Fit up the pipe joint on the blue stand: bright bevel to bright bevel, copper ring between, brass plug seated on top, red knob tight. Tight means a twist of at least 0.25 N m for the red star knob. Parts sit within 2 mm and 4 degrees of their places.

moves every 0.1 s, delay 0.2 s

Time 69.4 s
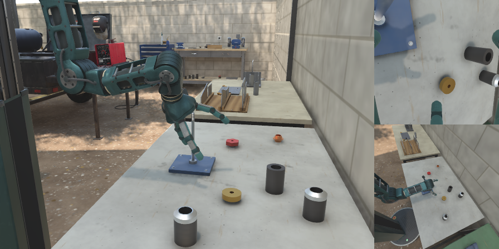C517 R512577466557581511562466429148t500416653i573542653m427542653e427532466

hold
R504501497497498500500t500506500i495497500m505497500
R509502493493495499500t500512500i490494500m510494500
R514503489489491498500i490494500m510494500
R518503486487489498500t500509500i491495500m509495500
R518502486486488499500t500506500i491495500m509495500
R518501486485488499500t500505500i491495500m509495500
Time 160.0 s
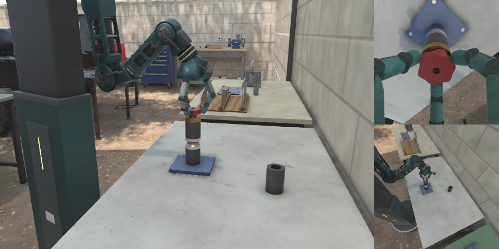C517 R505560487499600500400500498046t500468652i526515652m473516652e438538512

R500500500500491500500
R499500500500497500500t500499500i497498500
Rt500509497i489494496m512493496
R499500500501499500500t500519492i478487489m524486489
R500500501501500500500t500527488i470483482m531482482
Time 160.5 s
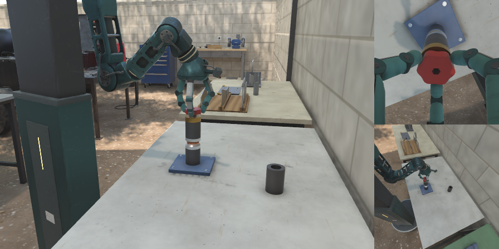C517 R505560487500600500405500468045t500469653i525515652m472516652e441538510

R500500501500509500500m530483483
R500500501500520500500
R499499501500526500500
R500499501500527500500i472484483
R500499502500524500500
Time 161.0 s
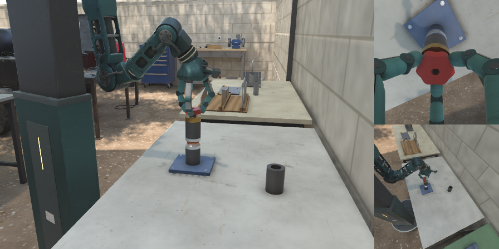C517 R505560486500600500402500478041t500471652i523513651m474515652e440538511

R502499502500519499500i475485485m530482483
R502500501500514500500
R501500501500510500500i473484484m529482484
hold
hold
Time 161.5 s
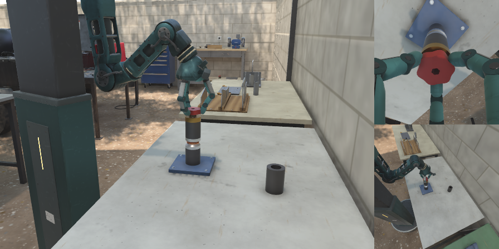C517 R505560487500600501401500512040t500471652i523513651m474515651e437538513

R500499500t500518493i478487489m522486489
R500498500t500506498i492495497m508495497
Rt500499500i501500500m499500500
R500498500t500499500
R500497500t500498500i501501500m499501500
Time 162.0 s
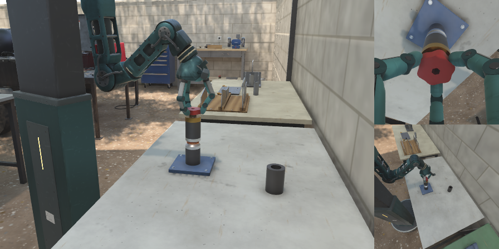C517 R505560487500600501401500515040t500471652i524514651m474515652e437538513

R500496500t500498500i501501500m499501500
R500489500498501496500t500495500i506503500m495503500
R501481500497501493500t500489500i512507500m490506500
R507475498496500490500m491505500
R515473494495500488500
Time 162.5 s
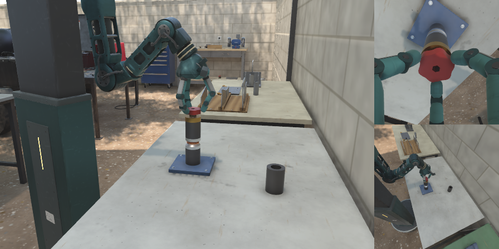C517 R505558487502600500402502517048t500467652i527515652m471517652e437538513

R522472491495500486500t500497500i503502500
R526473490495500486500
R524477491495500488500
R518483494496500491500
R509491497498500494500
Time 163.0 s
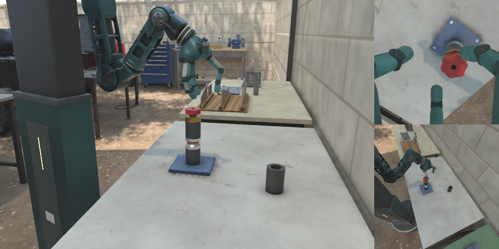C517 R514544483523597491404524516069t500457652i537522652m463522652e440538512

R503496499
hold
hold
hold
hold
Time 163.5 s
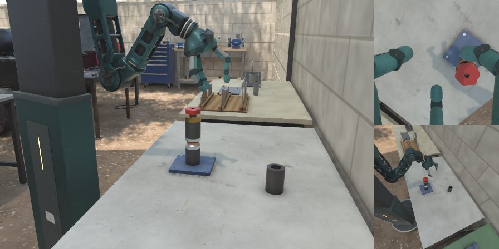C517 R519539481532594488407534515070t500457652i537522652m462522652e442538511

hold
hold
hold
hold
hold
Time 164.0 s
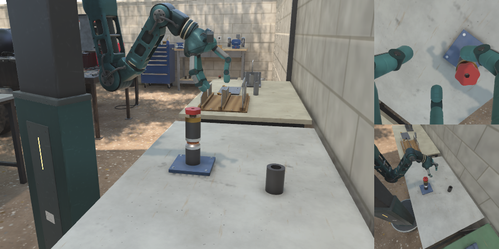C517 R519539481532594488407534515070t500457652i537522652m462522652e442538511

hold
hold
hold
hold
hold
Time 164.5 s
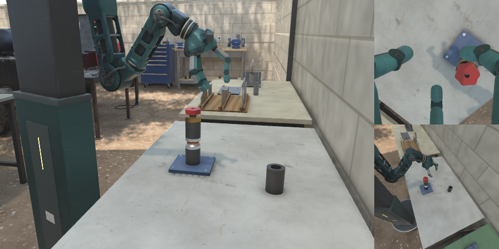C517 R519539481532594488407534515070t500457652i537522652m462522652e442538511

done
